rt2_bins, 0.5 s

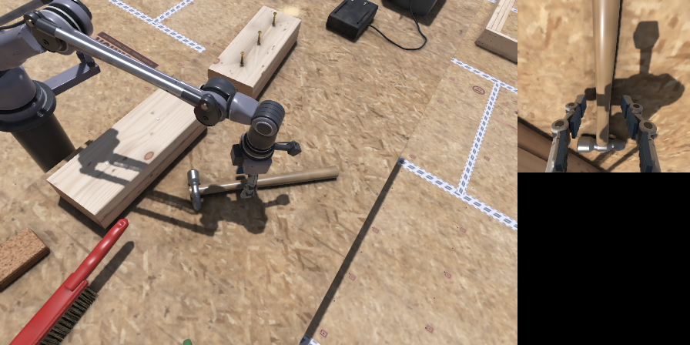R 576 232 33, -11 -5 -99, 80 -59 -6, 53. Camera 808 -91 707, -28 46 -85, 75 65 11

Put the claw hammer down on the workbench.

0 120 125 186 128 128 128 127
